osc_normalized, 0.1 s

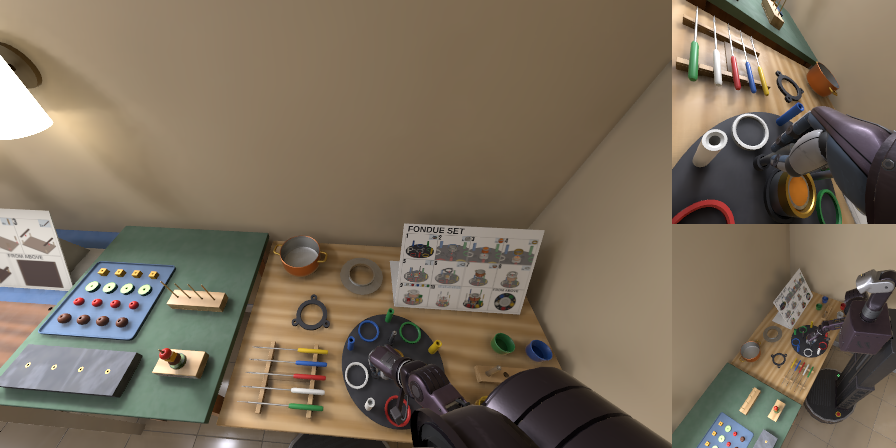R 250 -180 69, 1 0 -100, 91 41 1, 3, tips 13 29 104, 20 43 106, 5 46 105, -8 35 49, -18 34 45. Base. Head -17 47. Camera 124 -25 825, 65 -20 -73, -29 -96 0

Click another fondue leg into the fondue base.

[-0.004, 0.000, 0.000, 0.000, 0.000, 0.000, 1.00, 0.001, 0.014, -0.006, 0.000, -0.008, -0.006, -0.001, -0.005, -0.006, 0.000, 0.000, 0.000, 0.000, 0.000, 0.000, 0.000, 0.000, 0.000, 0.000, 0.000]
